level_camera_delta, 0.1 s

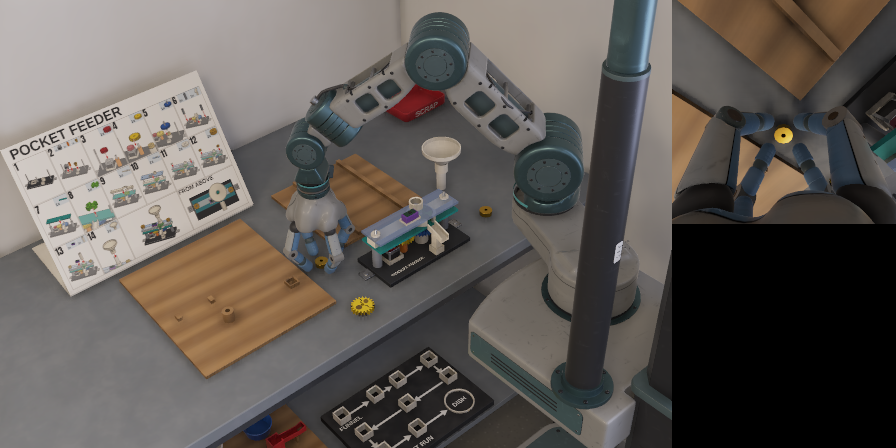R -113 1125 1314, 0 100 0, 52 0 -85, 42, tips 0 -31 157, 30 0 157, 0 30 157, -30 0 157. Base. Camera 1148, -5 62 78, 100 8 0

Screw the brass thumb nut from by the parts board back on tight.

R499505500500500500499t500500500i500500499m500500500r500500500
